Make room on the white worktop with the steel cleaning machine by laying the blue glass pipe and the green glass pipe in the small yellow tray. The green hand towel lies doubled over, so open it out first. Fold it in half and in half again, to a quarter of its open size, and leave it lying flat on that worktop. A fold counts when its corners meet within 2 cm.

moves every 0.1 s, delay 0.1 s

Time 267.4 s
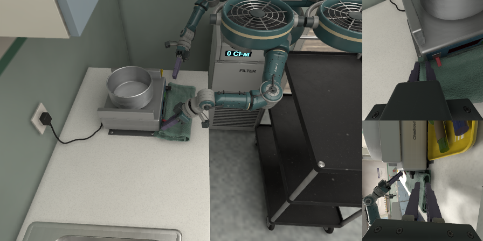C552 R490715479474538411510593536012e536661567 L481712404435576508527513596013e575669406

L499509500
L500509499
L499509500
L499508500
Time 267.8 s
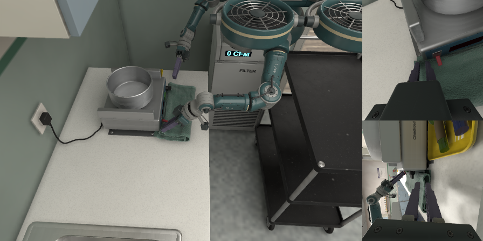C552 R490715479474538411510593536012e536661567 L481715404435576508527513596013e575671407

L499508500
L500507499
L500505500
L500503500
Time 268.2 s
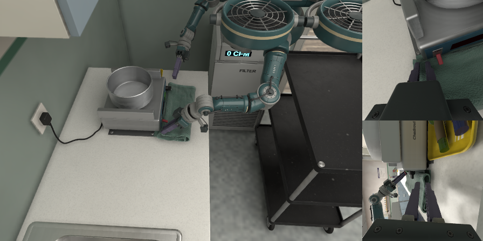C552 R490715479474538411510593536012e536661567 L480718404435575508527513596013e574672408

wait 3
L500500500500500500497
L499500499500500500495
L499500498500500500495
L499501497
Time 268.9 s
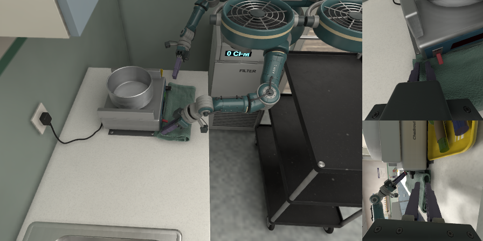C552 R490715479474538411510593536012e536661567 L480719403435575508527513596013e574673408

L499501497500500500497
L499501497
L498501497500500500507
L497501498
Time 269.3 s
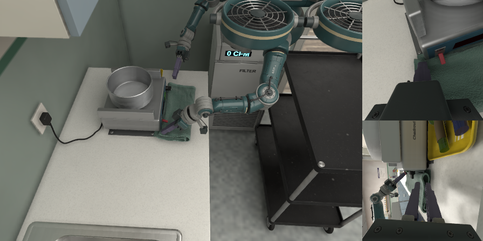C552 R490715479474538411510593536012e536661567 L480719402435576508527512596000e573673408

L496500498
L497500498
L497500499
L497500499
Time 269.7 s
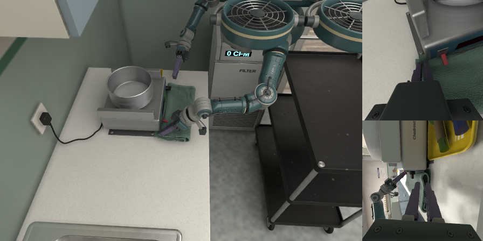C552 R490715479474538411510593536012e536661567 L479719402435576508527512596004e572674409

hold
hold
hold
hold
L497500500
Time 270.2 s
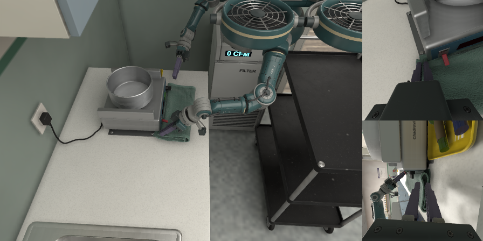C552 R490715479474538411510593536012e536661567 L479719401435576508527512596004e571674409

L496500499
L495499499
hold
L496498500
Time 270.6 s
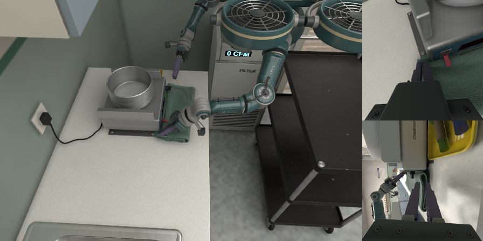C552 R490715479474538411510593536012e536661567 L478719401435576508527512596004e570674410

L498498500
L498496500
L499496500
L500496499500500500504
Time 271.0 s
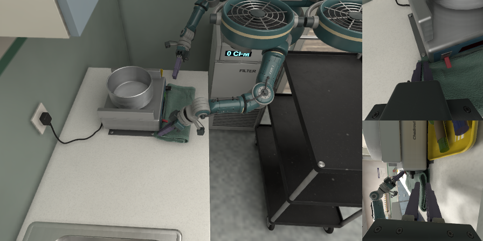C552 R490715479474538411510593536012e536661567 L477718401435576508527512596004e570674410

L500496498
L500495498500500500506
L500494498
L502492498500500500509
